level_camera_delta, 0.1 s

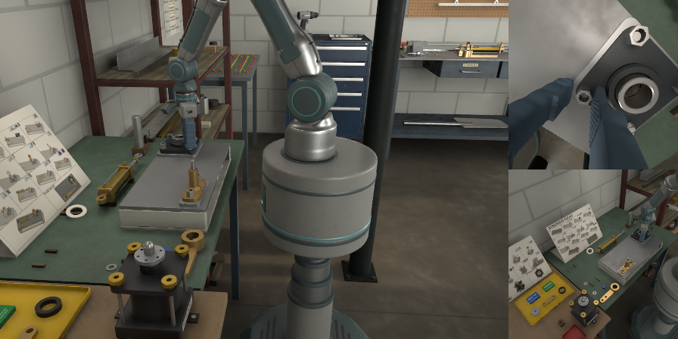R -221 509 1348, 1 100 0, -32 1 95, 28. Base. Camera 1441, 0 41 91, 100 0 0

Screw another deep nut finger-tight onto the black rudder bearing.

R495496496499442500500 B500500500
